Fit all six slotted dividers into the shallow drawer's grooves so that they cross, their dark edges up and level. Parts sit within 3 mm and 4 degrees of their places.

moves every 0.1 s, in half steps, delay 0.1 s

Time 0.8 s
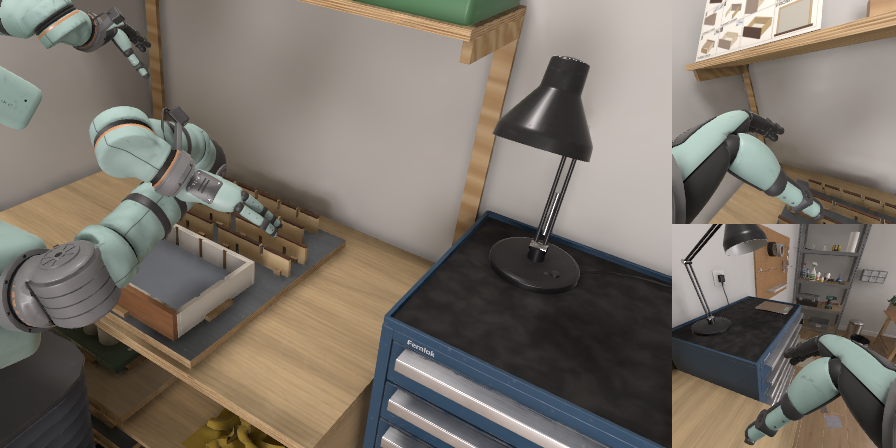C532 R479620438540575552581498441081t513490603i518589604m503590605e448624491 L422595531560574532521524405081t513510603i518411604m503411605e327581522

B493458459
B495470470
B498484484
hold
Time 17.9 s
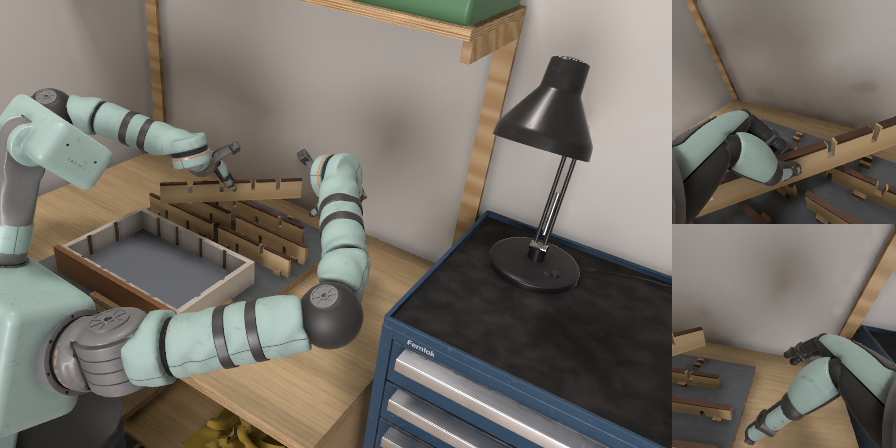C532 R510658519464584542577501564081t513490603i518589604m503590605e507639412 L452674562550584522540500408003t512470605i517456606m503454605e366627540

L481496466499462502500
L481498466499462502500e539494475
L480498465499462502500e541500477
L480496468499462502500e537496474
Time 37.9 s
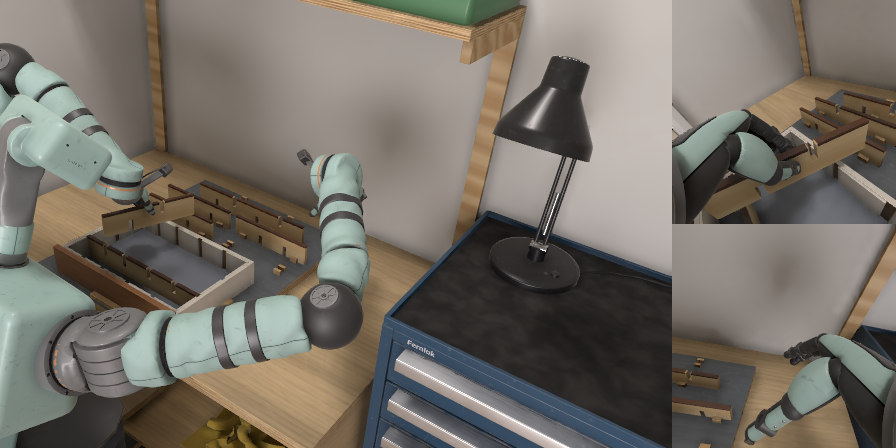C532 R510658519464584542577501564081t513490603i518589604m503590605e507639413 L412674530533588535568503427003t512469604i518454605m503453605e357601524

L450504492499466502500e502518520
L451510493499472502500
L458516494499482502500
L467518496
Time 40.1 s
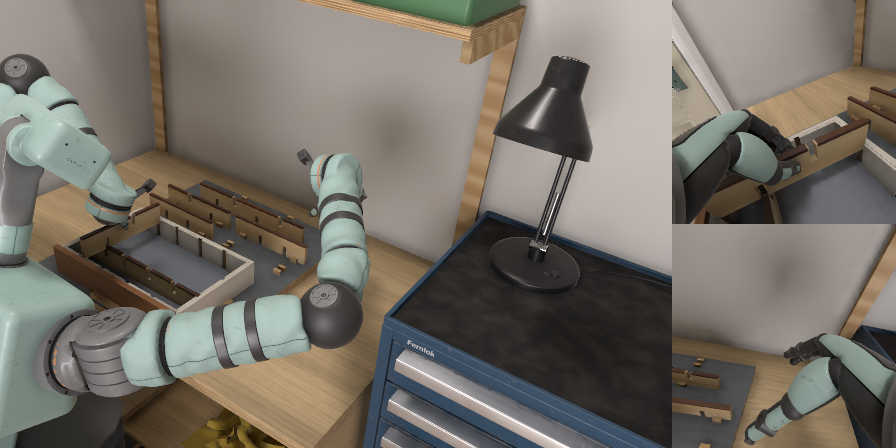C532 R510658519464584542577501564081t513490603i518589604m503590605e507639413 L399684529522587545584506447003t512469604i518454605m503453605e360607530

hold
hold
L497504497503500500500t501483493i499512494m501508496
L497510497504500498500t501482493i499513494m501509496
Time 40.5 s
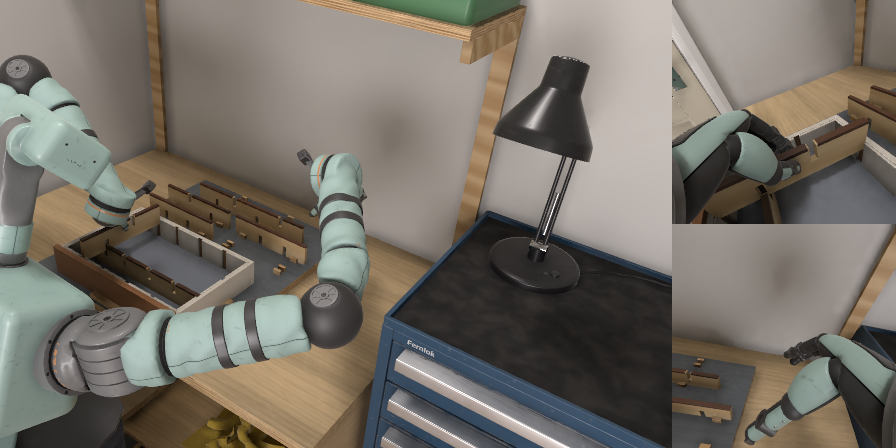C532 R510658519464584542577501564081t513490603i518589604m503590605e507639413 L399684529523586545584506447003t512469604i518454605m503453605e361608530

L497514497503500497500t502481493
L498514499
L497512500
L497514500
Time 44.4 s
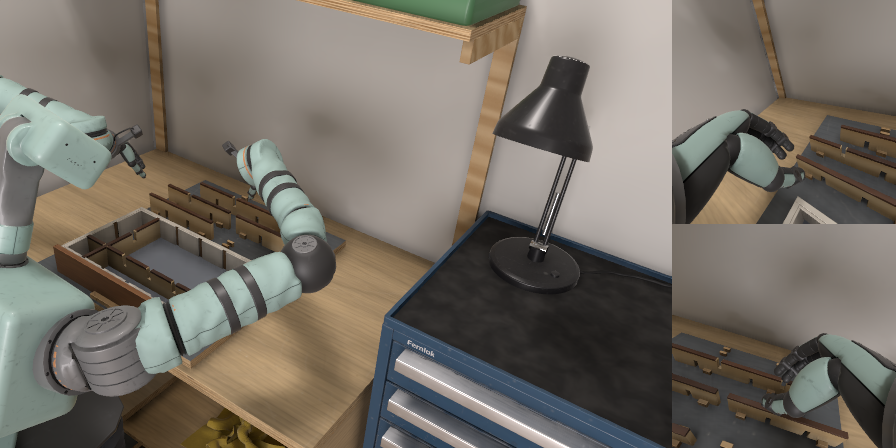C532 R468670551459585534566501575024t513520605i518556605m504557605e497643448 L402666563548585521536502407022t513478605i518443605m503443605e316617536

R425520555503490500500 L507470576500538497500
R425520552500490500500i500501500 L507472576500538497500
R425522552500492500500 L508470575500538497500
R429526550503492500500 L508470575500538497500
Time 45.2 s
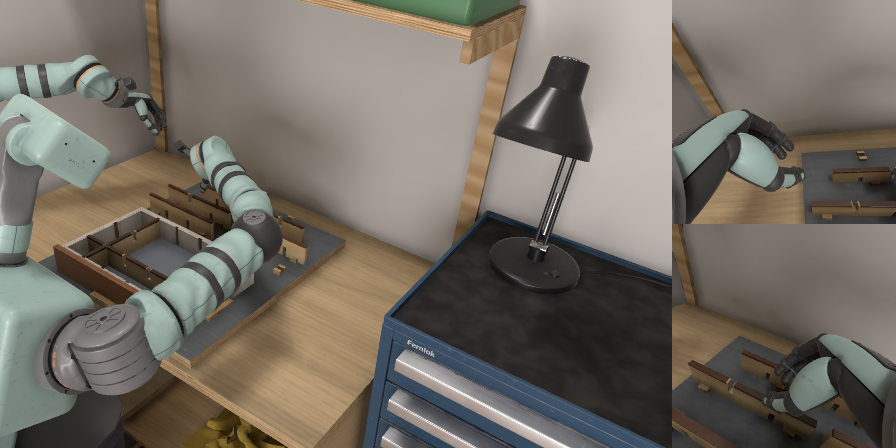C532 R437682574456585529556501583023t513522605i518557606m504557605e474650473 L405655596553584490481500402022t513478605i518443605m503443605e312626539

R488512505 L505486522
R496502499503500500500
hold
hold
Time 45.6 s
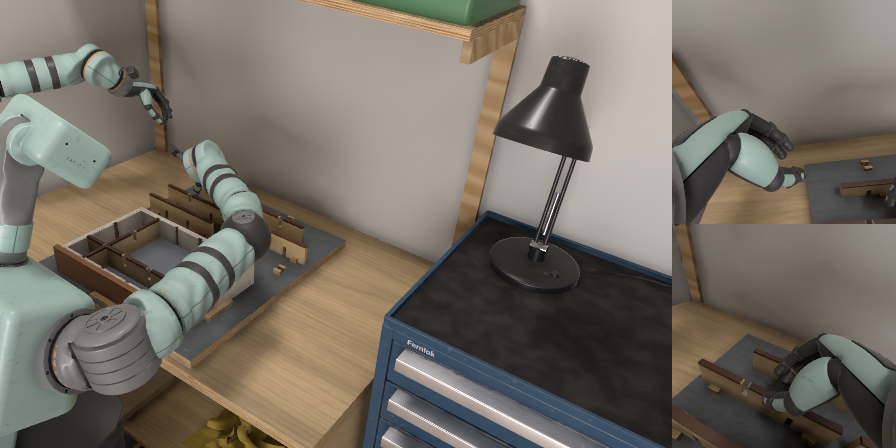C532 R433686577455585529555500583023t513522605i518557606m504557605e471652476 L406652602553584488477500403022t513478605i518443605m503443605e316626541

R501496496
hold
R504496495 L503496497
R505496494 L504496495
hold
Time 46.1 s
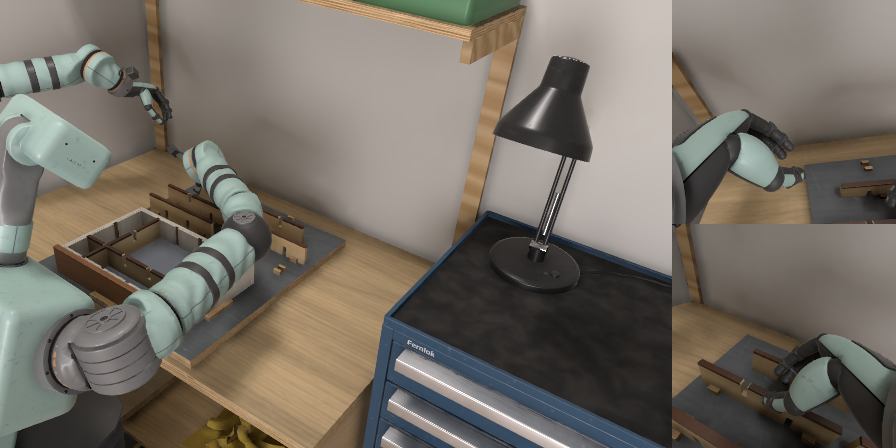C532 R434686577456585530555500583023t513522605i518557606m504557605e471652476 L406652603553584488477500403022t513478605i518443605m503443605e316626541

hold
L501496496
hold
R497502497
R492518501
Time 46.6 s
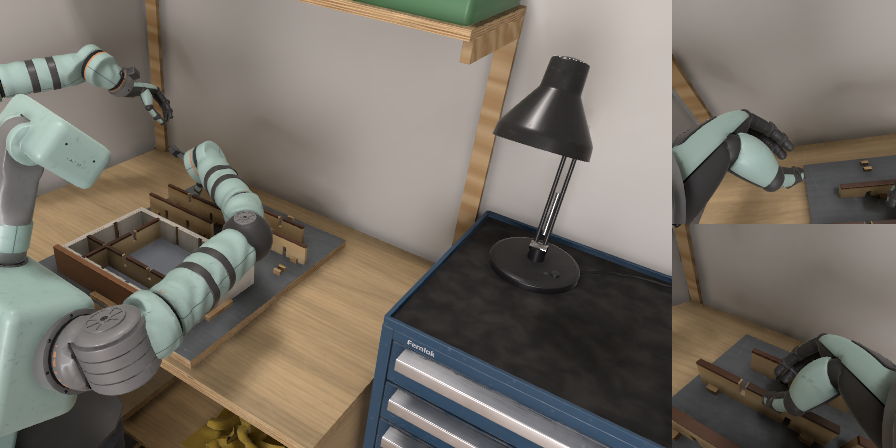C532 R434686577456585530555500583023t513522605i518557606m504557605e471652475 L406653602553584488477500403022t513478605i518443605m503443605e317626541

R489530504
R489532504
R490528502
R492522501
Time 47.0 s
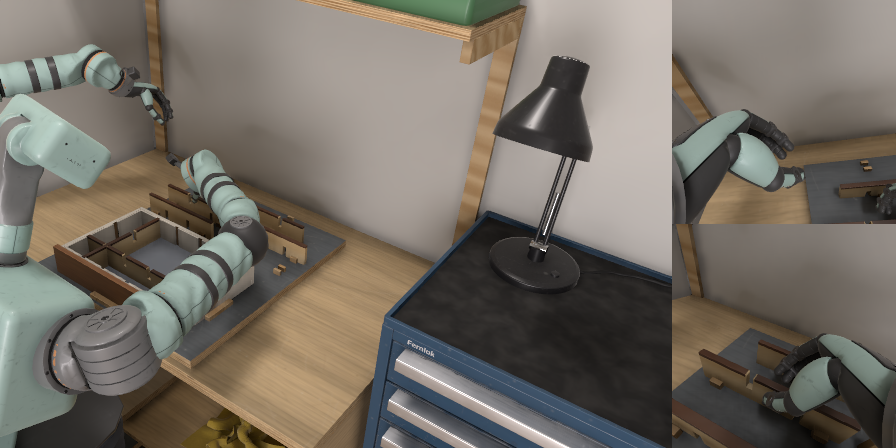C532 R432693578456585529555500583023t513522605i518557606m504557605e469655477 L406653602553584488477500403022t513478605i518443605m503443605e317626541

R493514499
hold
R500498497
Rt500503500i500497500m500498500
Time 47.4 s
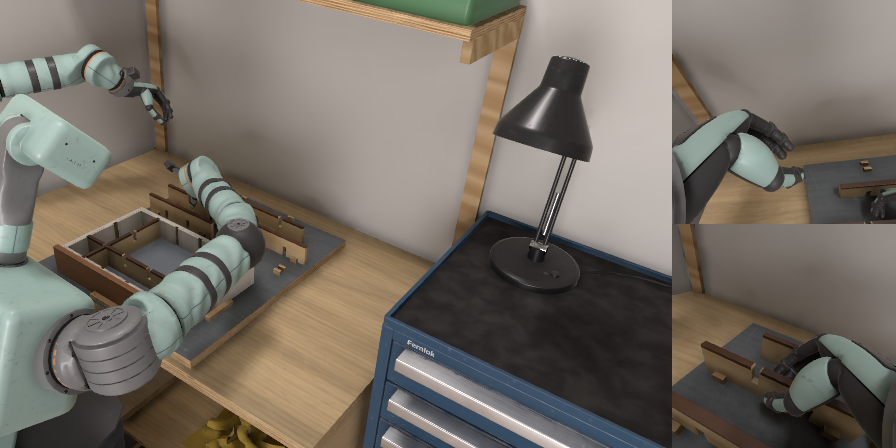C532 R430696579456585529555500583023t513522605i518557606m504557605e468657478 L406652602553584488477500403022t513478605i518443605m503443605e317626541

Rt500506500i500494500m500495500
Ri500494500m500495500
Rt500506500i500494500m500495500
Rt500505500i500494500m500495500
Rt500505500i500494500m500495500
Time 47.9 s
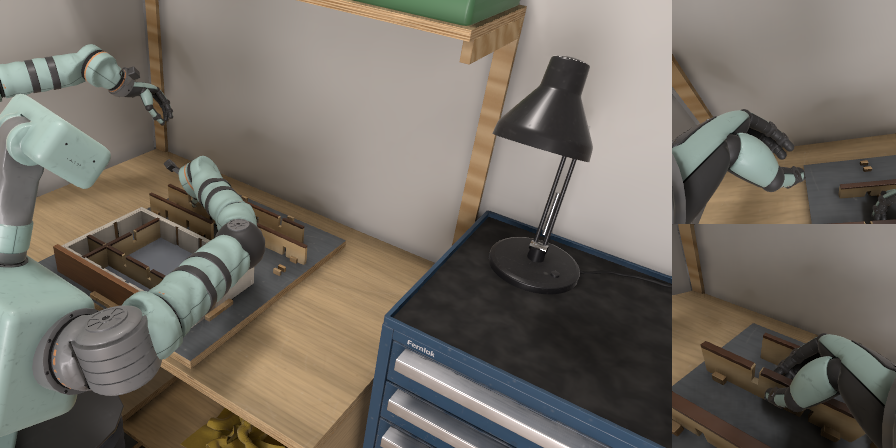C532 R430696579456585529555500583011t513527605i518550606m504552605e468657478 L406653602553584488477500403022t513478605i518443605m503443605e317626541

Rt500506500i500493500m500494500
Rt500501499i500498499m500494499
Rt500506498i500495498m500499499
Rt501512496i499492497m500498498
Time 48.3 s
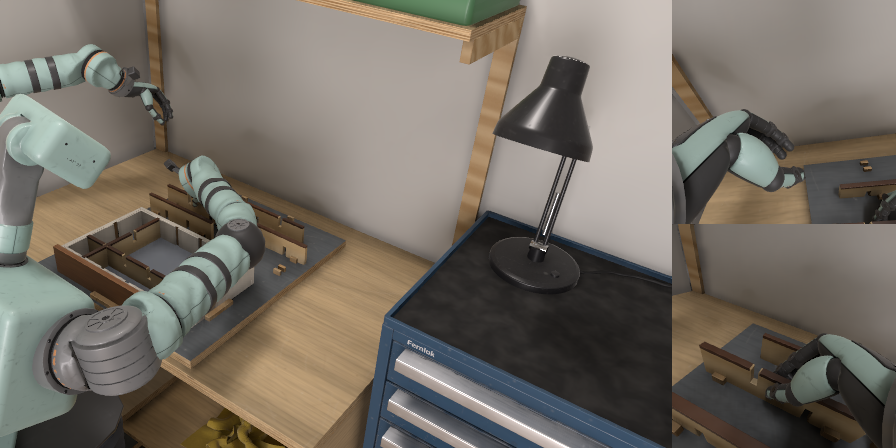C532 R430696579456585530555500583005t513529606i518546606m503547606e468657478 L406652602553584488477500403022t513478605i518443605m503443605e317626541

Rt501518494i499490496m500497498
R501490496m500496498
R501482496t501516494
R500468497t502515494
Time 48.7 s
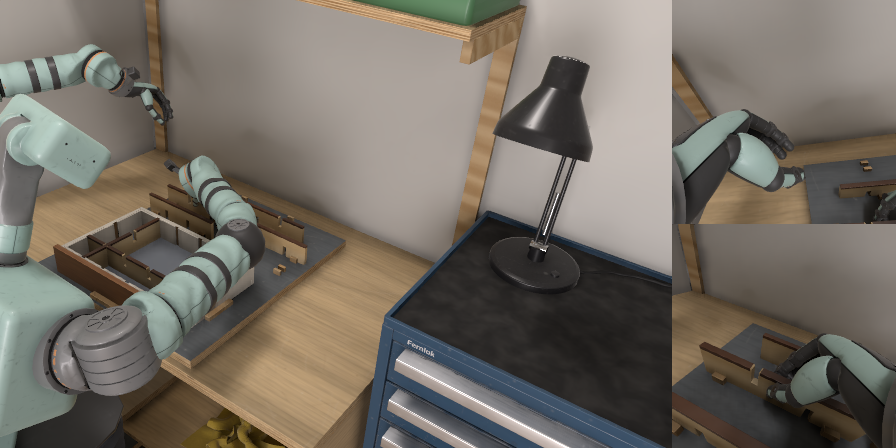C532 R430695579456585529555500583004t513531605i518546606m503547605e468657478 L406653602553584488477500403022t513478605i518443605m503443605e317626541

R500452497
R501438496
R500430494
R498434496e490478499
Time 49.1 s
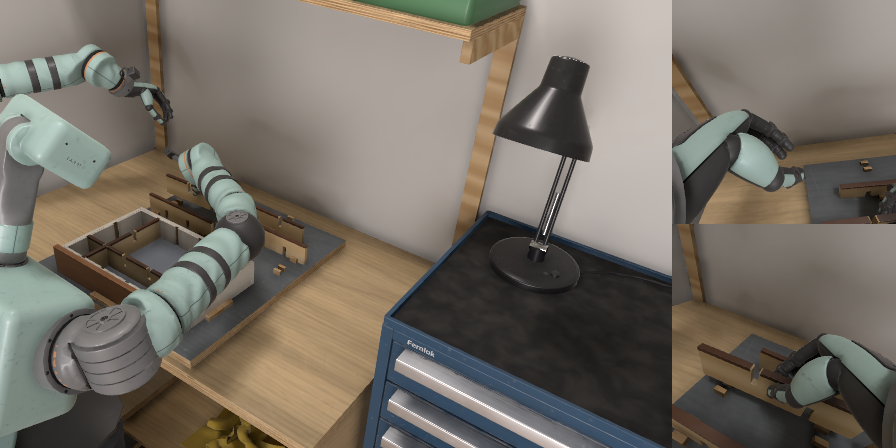C532 R431686579456585530555500583003t513531605i518546606m503547605e468652477 L406652602553584488477500403022t513478605i518443605m503443605e317626541

R500442497
R500462497
hold
hold
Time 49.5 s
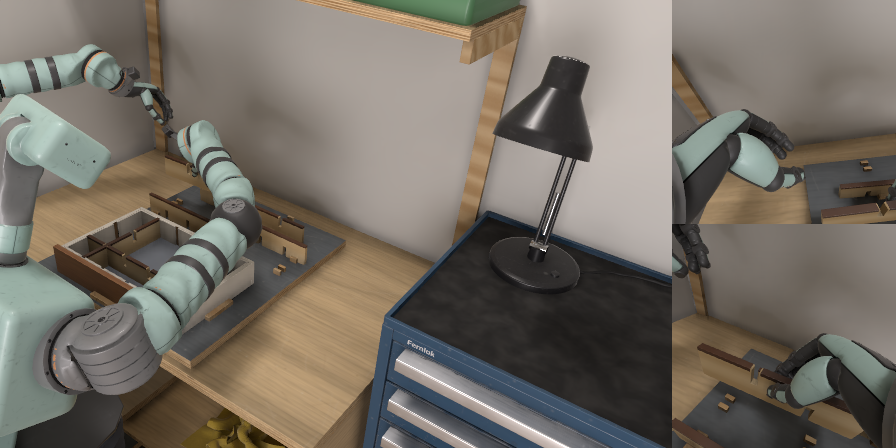C532 R430675579456585529555500583003t513531605i518546606m503547605e466646477 L406652602553584488477500403022t513478605i518443605m503443605e317626541

R501496496
R500496494
R498494480500504500500
R500494463500510500500
R500494453500520500500
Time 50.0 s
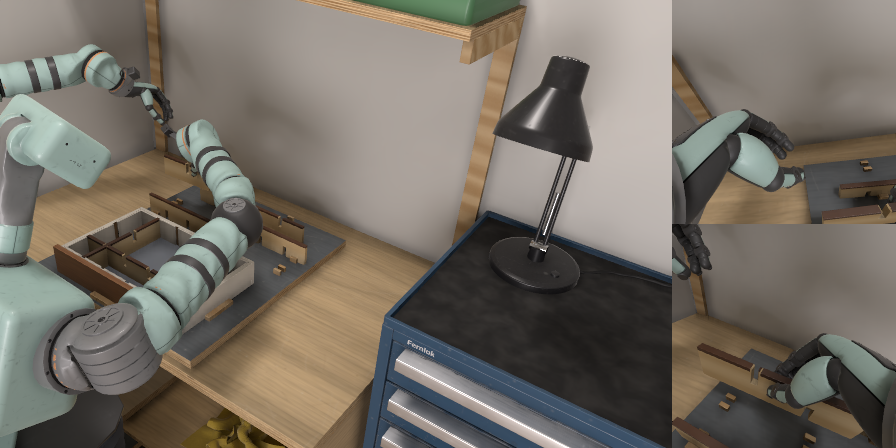C532 R430675579456585530556500583003t513531605i518546606m503547605e467646477 L406653602553584488477500403022t513478605i518443605m503443605e317626541

R497494451500528500500
R494494448498534499500
R494494445498538499500
R497494445498538499500
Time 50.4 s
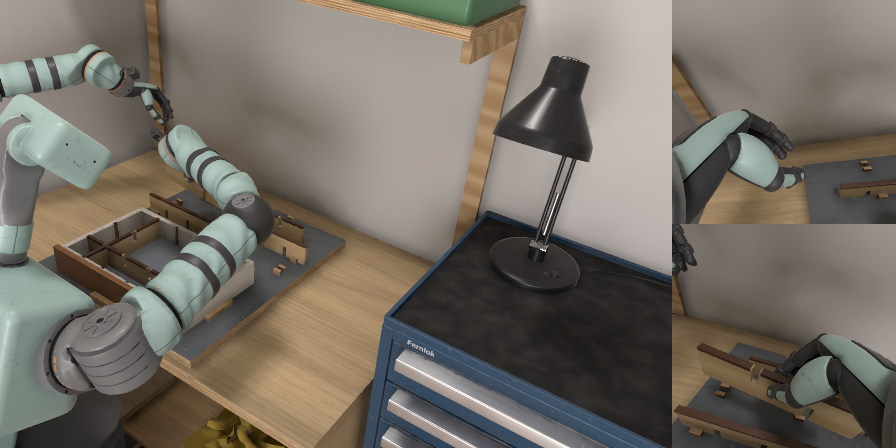C532 R430674568463585538571500570003t513531605i518546606m503547605e472640473 L407652602553584488477500403022t513478605i518443605m503443605e317626541

R497496445498538499500
R497496445498540499500
R494496445497540497500
R494496445496540499500
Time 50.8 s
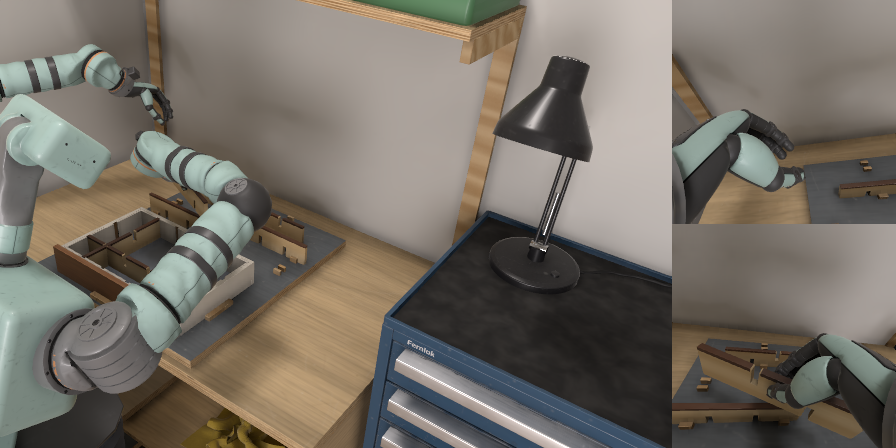C532 R429674557476585547588499547003t513531605i518546606m503547605e470632471 L406653602553584488477500403022t513478605i518443605m503443605e317626541

R494496445497540500500
R494498445498538499500
R494498445497538497500
R495496446496540499500i499489496m501495497e468486507
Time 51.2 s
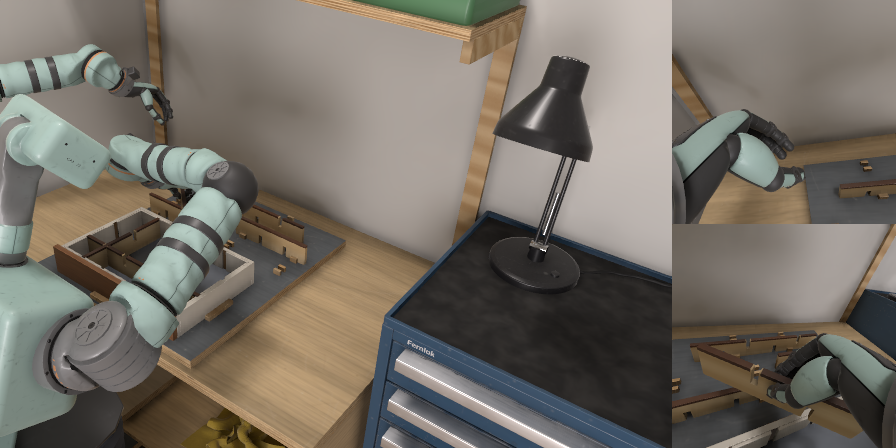C532 R428674546490585551598499519003t513531605i518546606m503547605e464624470 L406653602553584488477500403022t513478605i518443605m503443605e317626541

R492496447497540500500e468488507
R494498448497540500500
R494498448497540500500
R494496445497540500500
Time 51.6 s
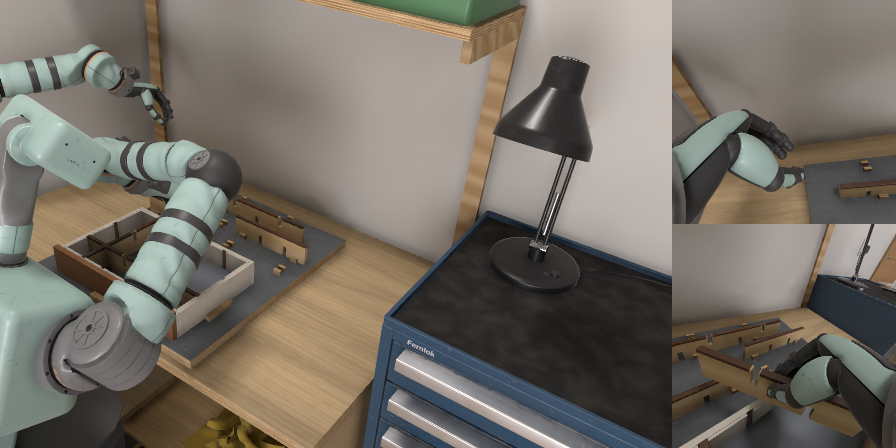C532 R428674535506586551599499490003t513531605i518546606m504547605e458620471 L406652602553584488477500403022t513478605i518443605m503443605e317626541

R494496445497538500500
R494498448497538500500e469484500
R494498448497540500500
R494502448497536500500
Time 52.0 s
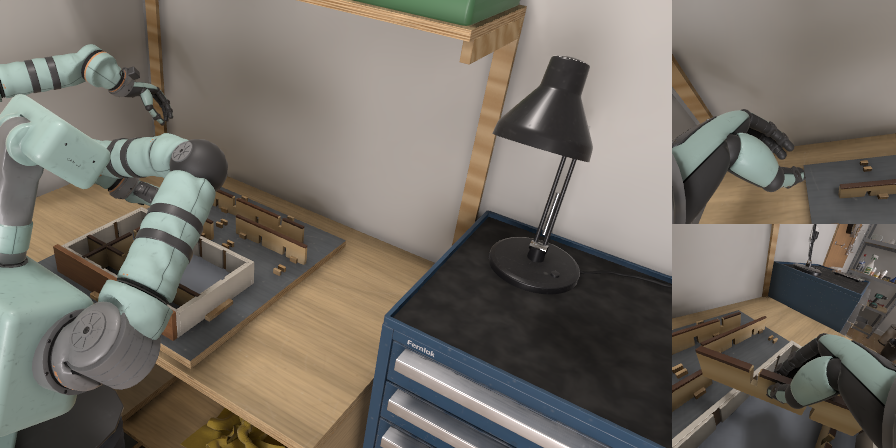C532 R427674523520587546592499462003t513531605i518546606m504547605e452616470 L406653602553584488477500403022t513478605i518443605m503443605e317626541

R496508449497530500500
R498516459497520500500
R499520467
R500512479
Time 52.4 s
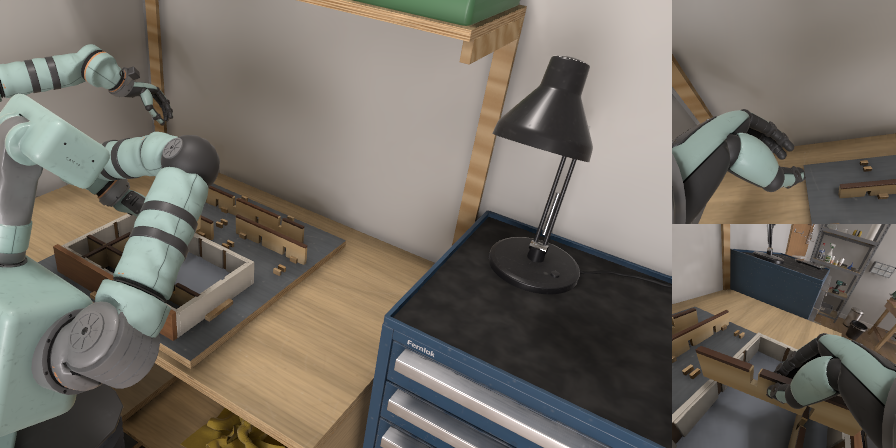C532 R426676513529587540582499443003t513531605i518546606m504547605e450615471 L406653602553584488477500403022t513478605i518443605m503443605e317626541

R499502489500502500500
Rt503515495
hold
hold
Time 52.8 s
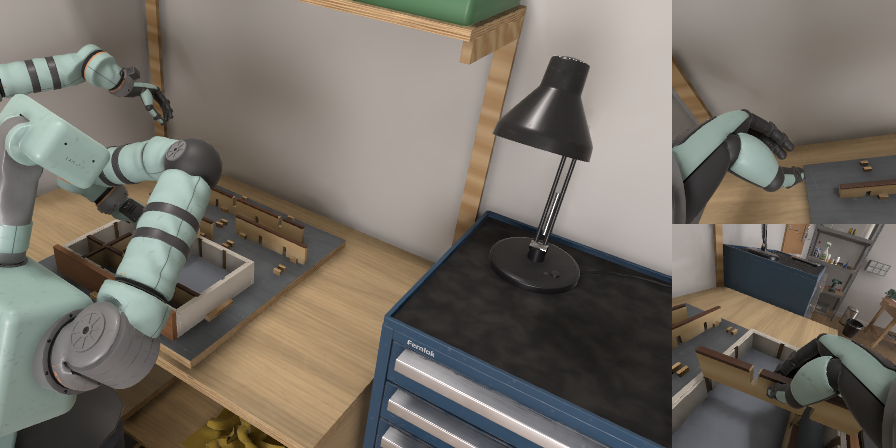C532 R426678511530587539581498442003t513531605i518546606m504547605e450616471 L406652602553584488477500403022t513478605i518443605m503443605e317626541

hold
R501498498
R500498500
R498498499
